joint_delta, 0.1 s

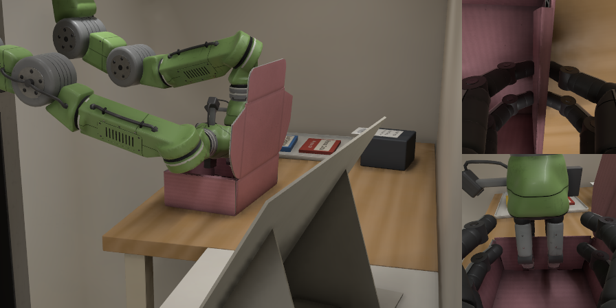R joints -2 5 59 11 116 -101 17, 558 64 114, 5 99 -12, 100 -5 -1, 86, tips 18 -51 147, 18 51 147, -18 51 147, -18 -51 147. L joints -10 7 51 48 49 -133 -34, 562 115 39, 1 0 -100, 5 100 0, 6, tips 18 12 142, 18 -10 142, -18 -11 142, -18 11 142. Torso joints 702. Base. Camera 1074 -1336 464, -34 91 -25, 94 35 0

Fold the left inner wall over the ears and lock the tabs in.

R455524464505484562466501t500500500i500500500m500500500r500500500 L503507489494499508493494t500490496i500522488m500522488r500483494 B500500500
